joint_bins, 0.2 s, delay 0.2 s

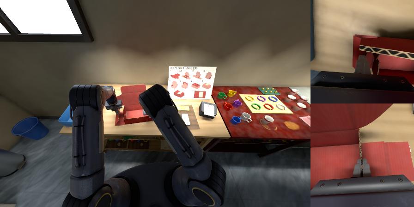R joints -43 67 -36 97 4 3 22, 573 -48 28, 51 -1 -86, 1 -100 2, 3. L joints -18 58 -34 74 10 53 -7, 580 211 72, 0 0 -100, 1 -100 0, 0. Torso joints 511. Base. Head -9 49. Camera 50 -12 742, 65 -10 -75, -15 -99 0

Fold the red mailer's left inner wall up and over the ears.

128 128 128 128 128 128 128 0 152 131 134 120 131 128 109 1 128 128 128 128 128 128
